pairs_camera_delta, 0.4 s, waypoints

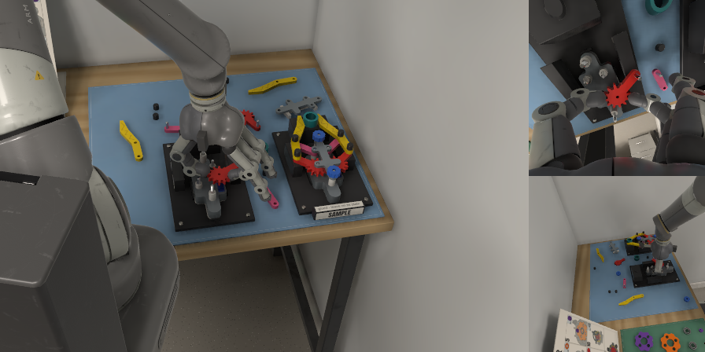R -86 0 1129, 5 72 70, 98 10 -17, 34, tips 0 -29 156, 30 95 176, 0 28 160, -30 95 176. Base. Camera 1658, 5 -70 -71

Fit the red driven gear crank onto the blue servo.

position x=+0 y=-1 z=-2 rotation rx=-0.1 ry=-0.1 rz=+0.1 grip=-15 thumb thumb_x=+0 thumb_y=+5 thumb_z=-1 index index_x=+0 index_y=+0 index_z=+0 middle middle_x=+0 middle_y=-12 middle_z=-3 ring ring_x=+0 ring_y=+0 ring_z=+0 | base forward=+0 left=+0 turn_left=+0.0
